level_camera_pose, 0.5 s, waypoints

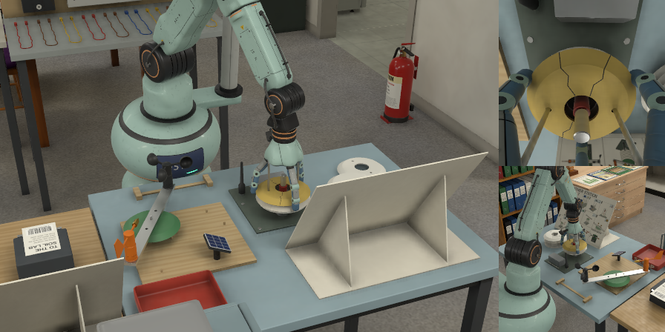R 85 905 1475, 1 100 -1, 99 -1 -15, 132, tips 0 -75 148, 64 36 148, -64 37 148. Base. Camera 979, 0 49 87, 100 0 0
R521726619501600499599499485132t500500500i500500500m500500500 B500500500

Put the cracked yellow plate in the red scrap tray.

R521708619501600499599499485116t500505501i494496501m506497501
